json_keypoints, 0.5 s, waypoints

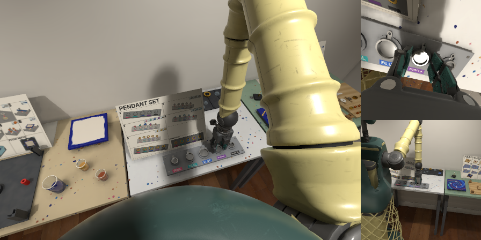R 498 -339 866, -1 -1 -100, 1 -100 1, 48. Base. Head -16 51. Camera 124 -22 1637, 60 -17 -78, -28 -96 0
{"arm": {"points": [500.0, -337.5, 986.3, 497.9, -304.5, 866.0, 498.6, -372.7, 866.7]}, "base": [0.0, 0.0, 0.000], "head": [-0.282, 0.892]}

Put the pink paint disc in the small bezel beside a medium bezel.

{"arm": {"points": [562.6, -370.6, 1042.4, 560.6, -336.2, 922.1, 561.3, -407.3, 922.7]}}
